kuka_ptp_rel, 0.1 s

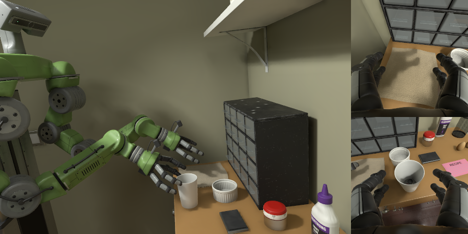R joints -37 -53 87 75 116 83 -66, 514 -61 102, 81 -15 -57, -18 -98 0, 100, tips 18 -58 147, 18 58 147, -18 58 147, -18 -58 147. L joints -14 -37 76 76 141 76 -92, 598 143 113, 80 8 -59, 10 -99 0, 114, tips 18 65 147, 18 -65 147, -18 -65 147, -18 65 147. Torso joints 767. Camera 530 -804 471, 0 98 -20, 99 -3 -12

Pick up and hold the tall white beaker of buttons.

R: PTP_REL {A1 0.52, A2 1.56, A3 -1.64, A4 -1.42, A5 0.54, A6 -1.84, A7 1.28}
R: GRIP(95.4)
R: SET_thumb({thumb_x 0.0, thumb_y 4.0, thumb_z -1.0})
R: SET_index({index_x 0.0, index_y -3.3, index_z 0.1})
R: SET_middle({middle_x 0.0, middle_y -3.3, middle_z 0.1})
R: SET_ring({ring_x 0.0, ring_y 3.3, ring_z 0.1})
L: GRIP(114.3)
